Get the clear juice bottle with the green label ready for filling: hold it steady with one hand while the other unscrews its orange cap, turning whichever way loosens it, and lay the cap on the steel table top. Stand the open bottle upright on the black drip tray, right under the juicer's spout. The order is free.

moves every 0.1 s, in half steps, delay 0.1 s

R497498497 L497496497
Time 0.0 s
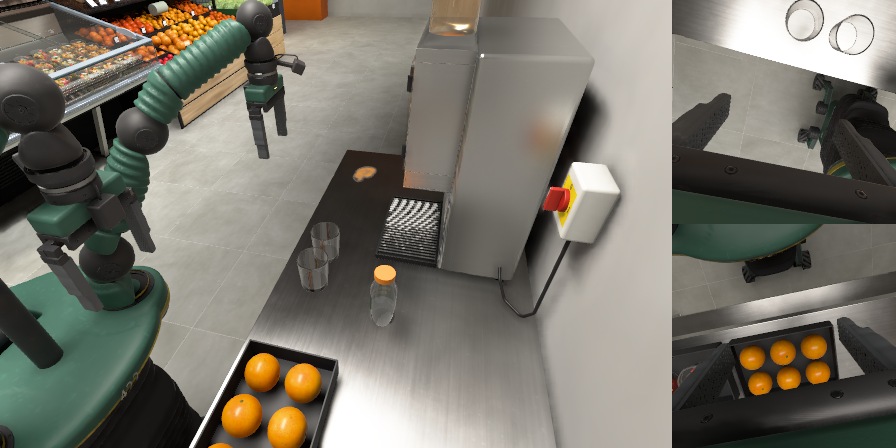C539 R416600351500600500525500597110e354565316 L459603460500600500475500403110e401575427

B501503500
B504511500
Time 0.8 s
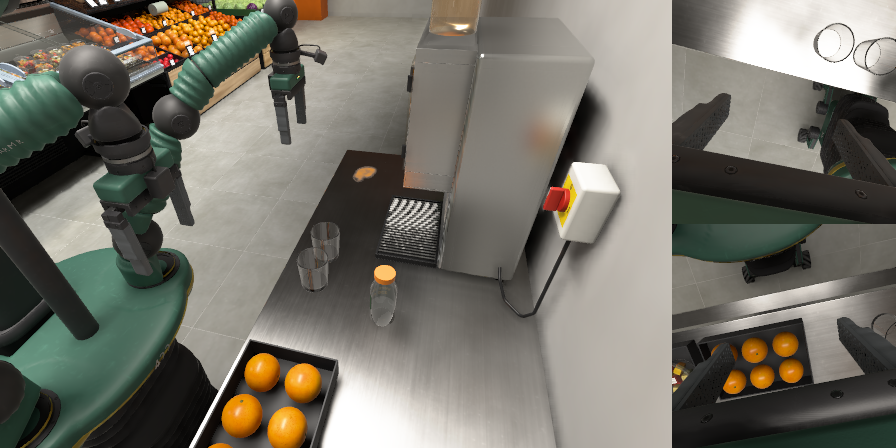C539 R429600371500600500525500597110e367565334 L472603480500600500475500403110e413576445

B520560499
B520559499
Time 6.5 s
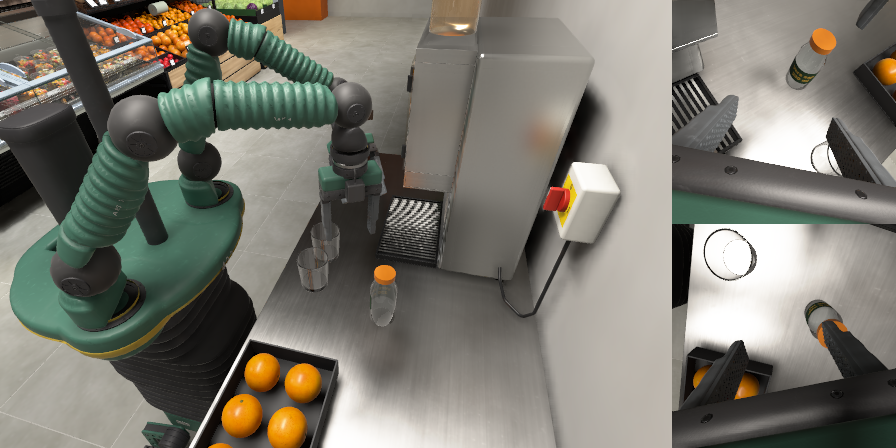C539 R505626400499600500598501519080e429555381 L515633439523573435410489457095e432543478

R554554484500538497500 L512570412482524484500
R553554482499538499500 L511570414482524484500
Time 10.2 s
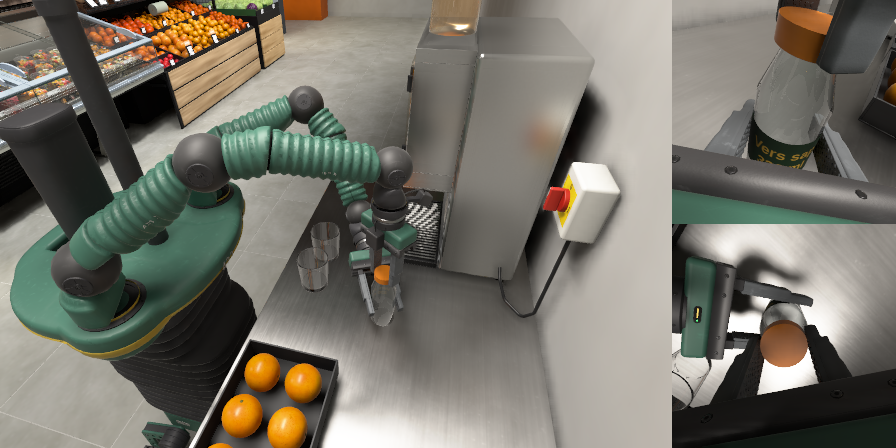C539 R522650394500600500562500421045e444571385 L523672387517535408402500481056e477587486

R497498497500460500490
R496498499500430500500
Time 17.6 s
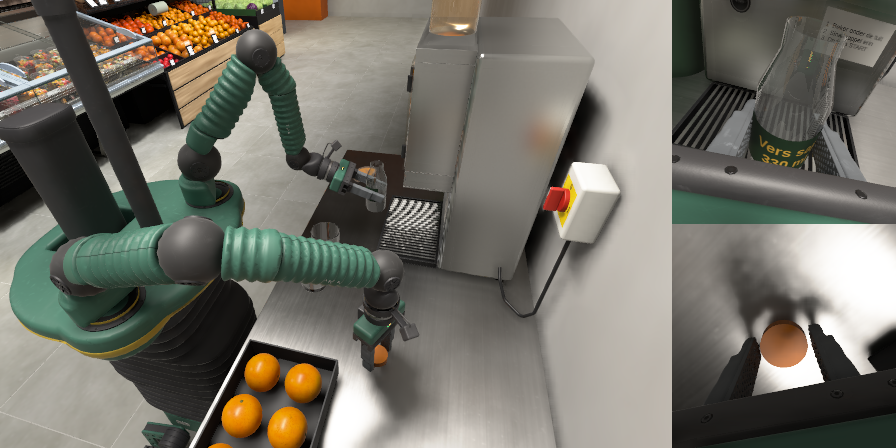C539 R517685367499600500432499427060e448584348 L532654480591534479477500403054e452554483

L562522484e550534457
R499496499 L574526481e554542447
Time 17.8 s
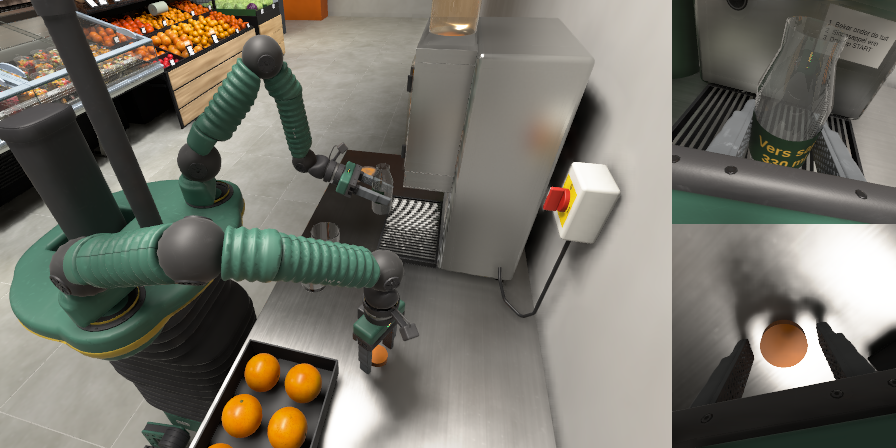C539 R517685367499600500432499427069e448584348 L540657478591534478477499403054e459559479

R497494500 L578528480e551546455
R497486500 L577528481e546548464
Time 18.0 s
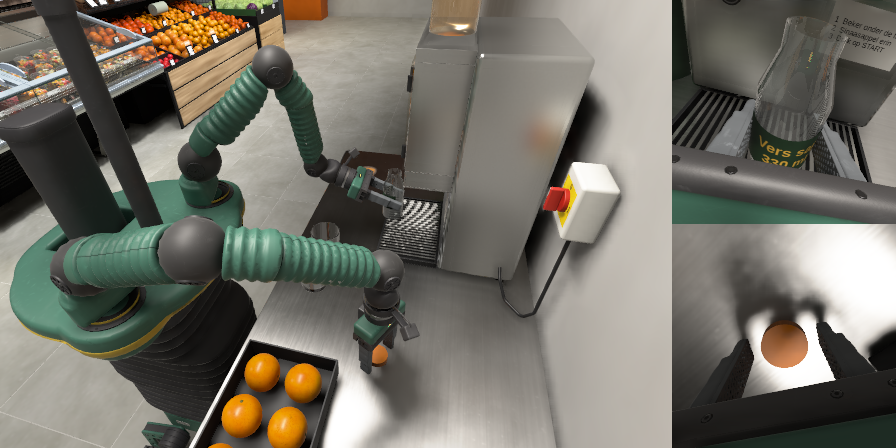C539 R517685367499600500432499427069e448584348 L546659476591535478477500403054e462561476

R497452500 L562526486e540546466
R497418500 L545524489
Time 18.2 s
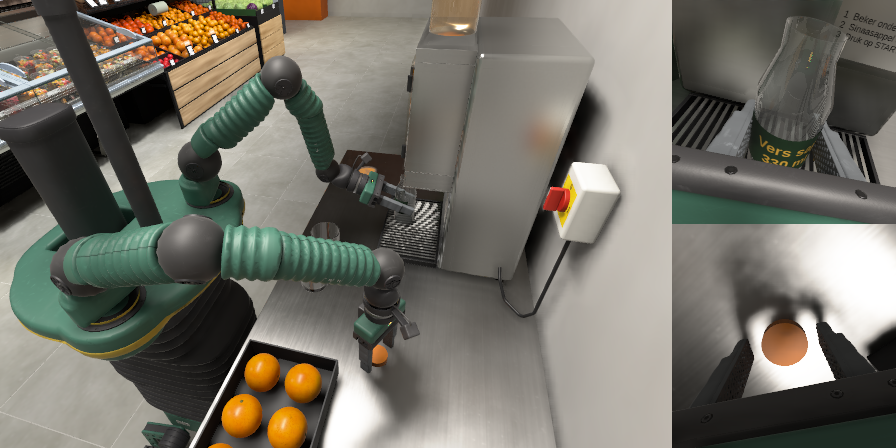C539 R517683367499600500432499427069e448584348 L554663475591534478477500403054e466566472

R496398499 L526520492
R494400500 L511514497
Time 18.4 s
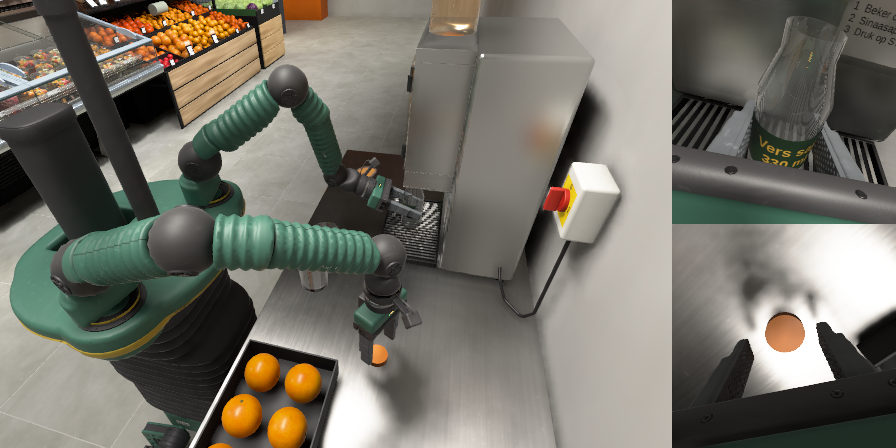C539 R517673367500600500432500427069e446580348 L559666473591534478477500403054e470570469

R496434501 L503506500
R497474500
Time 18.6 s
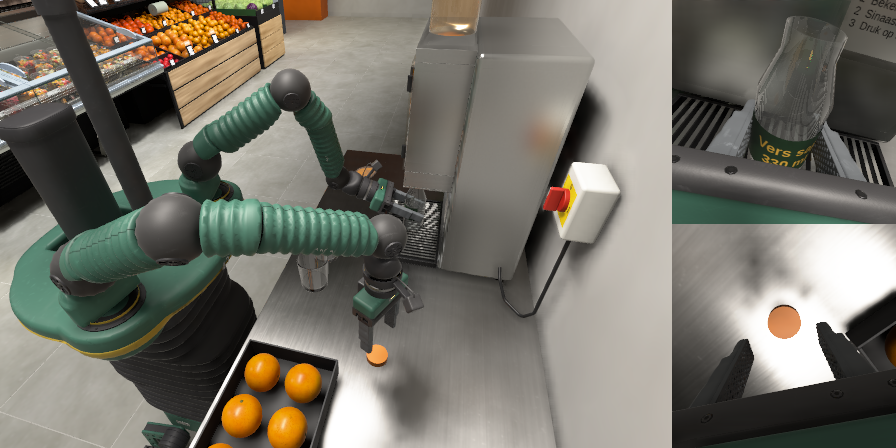C539 R517663367500600500432500427069e443575349 L560667473591534479477500403054e471572469

hold
hold
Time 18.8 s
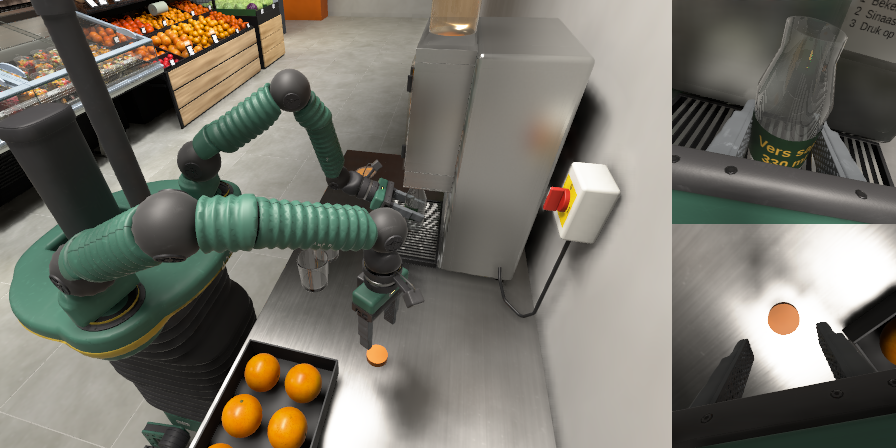C539 R516662367500600500432500427069e443574349 L560667473591534479477500403054e471572469

L497500500
hold
L497496500
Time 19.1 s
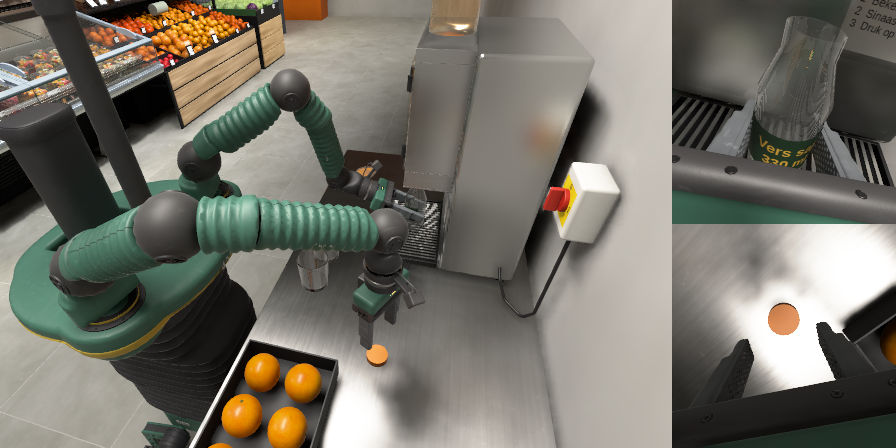C539 R517662367499600500432499427069e443574349 L560667473591534479477500403054e471572469

hold
hold
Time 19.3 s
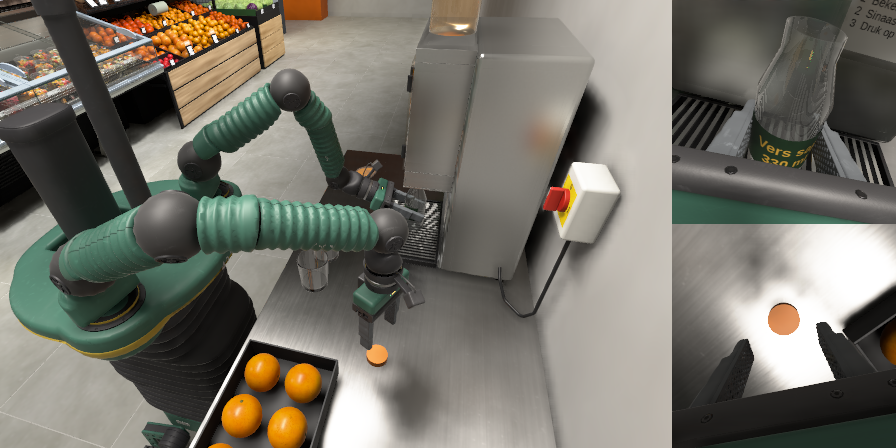C539 R517663367499600500432499427069e443574349 L560667473591535479477500403054e471572469

hold
L499496499500500500536
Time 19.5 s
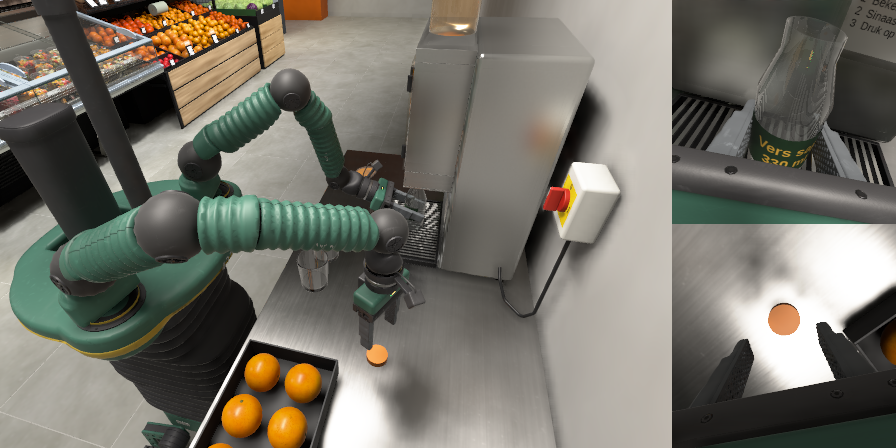C539 R517663367499600500432499427069e443574349 L560667473591535479477500403054e471572469

hold
L499496499
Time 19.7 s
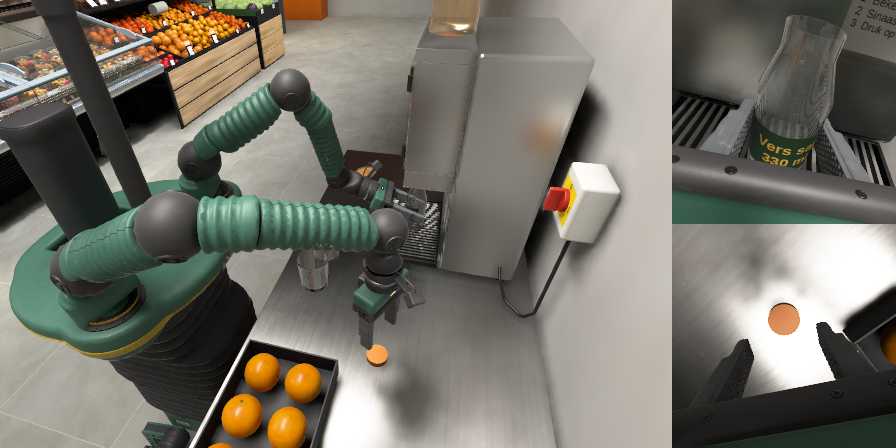C539 R517663367499600500432499427069e443574349 L560667473591535479477500403075e471572469

hold
L496496501
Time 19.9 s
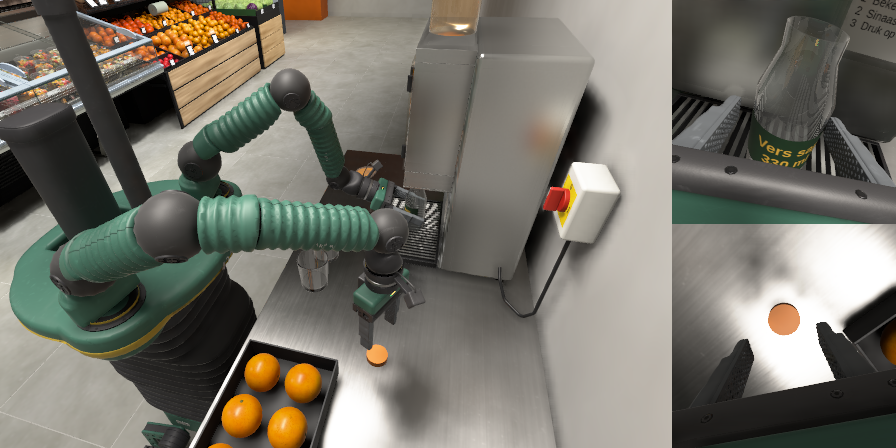C539 R517663367499600500432499427069e443574349 L560667473591535479477500403090e471572469

L479492504
L457484508
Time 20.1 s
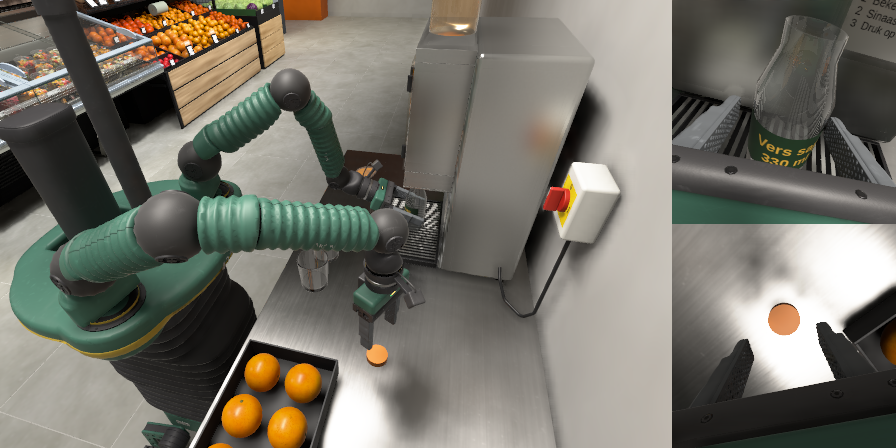C539 R517663367499600500432499427069e443574349 L559667474591535479477500403090e471572469

L432474513
L414466517
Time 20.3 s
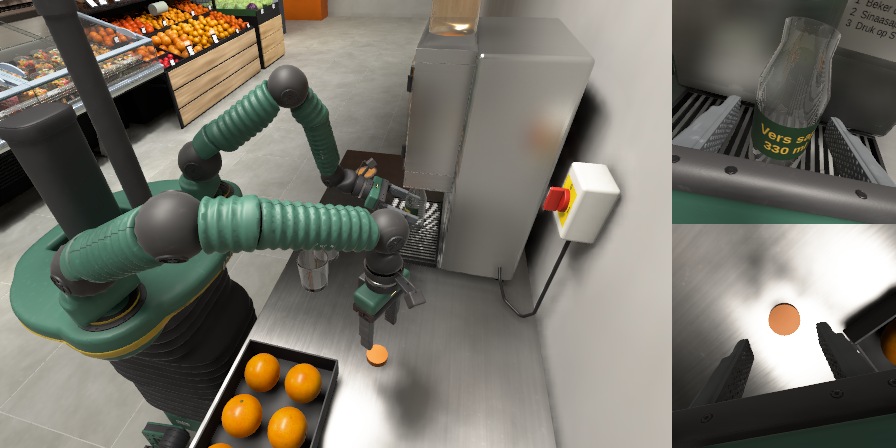C539 R517663367499600500432499427069e443574349 L554665475591535479478500403090e470570469

L402460520
L402460520
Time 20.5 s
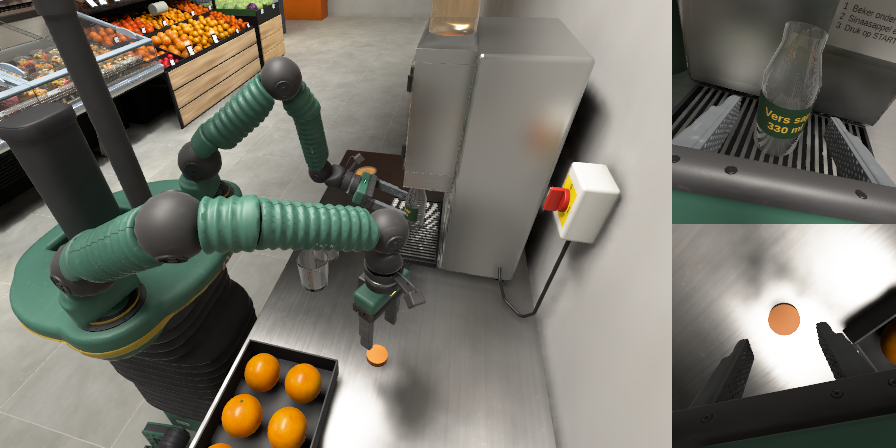C539 R517663367499600500432499427069e443574349 L542661478591535479478500402090e464563471

L432472513
L470486504
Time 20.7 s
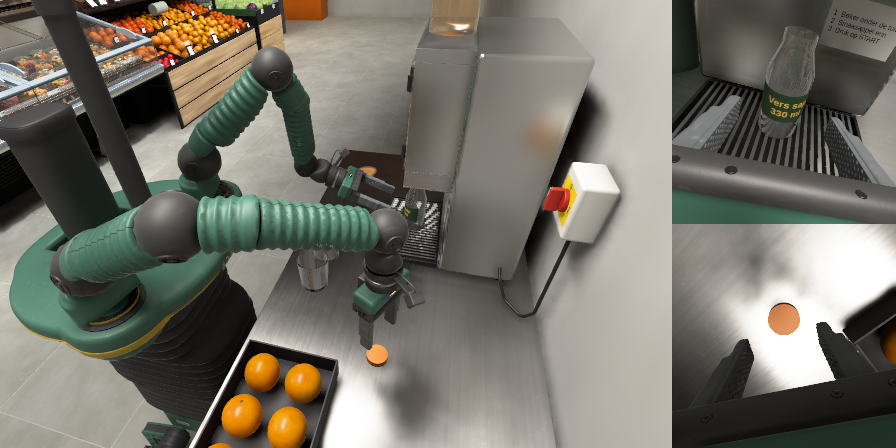C539 R517662367499600500432499427069e443574349 L535658479591535479478500402090e462561472

hold
hold
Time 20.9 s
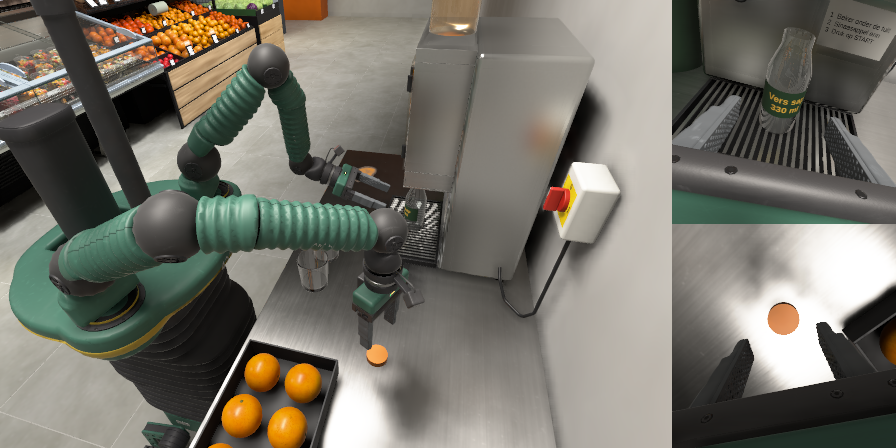C539 R517662367499600500432499427069e443574349 L533657479591535479478500403090e460559472

hold
hold
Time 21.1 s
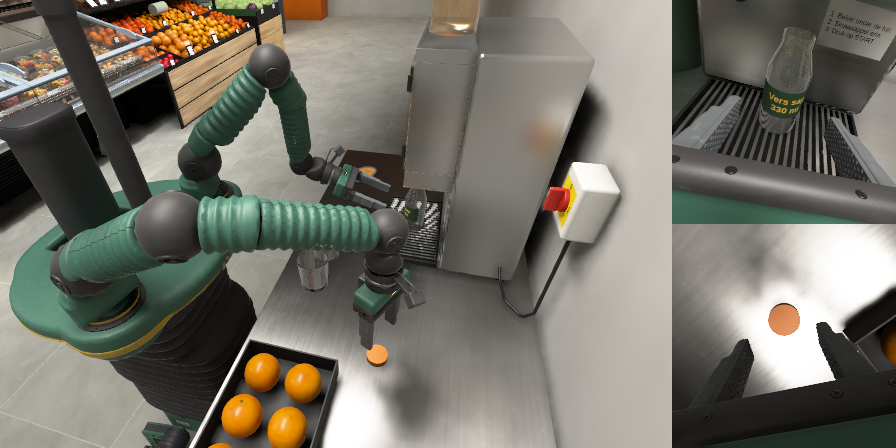C539 R517663367499600500432499427069e443574349 L534658479591535479478500403090e460559472

hold
hold
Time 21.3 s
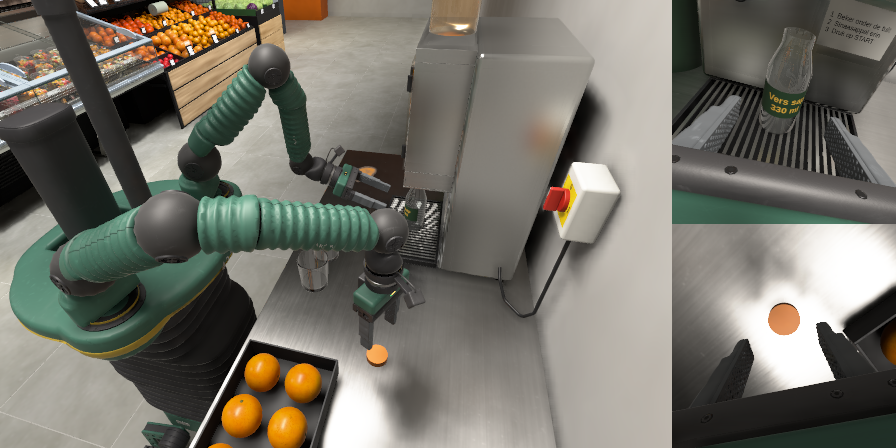C539 R517663367499600500432499427069e443574349 L533658479591535479477500403090e460559472

hold
hold
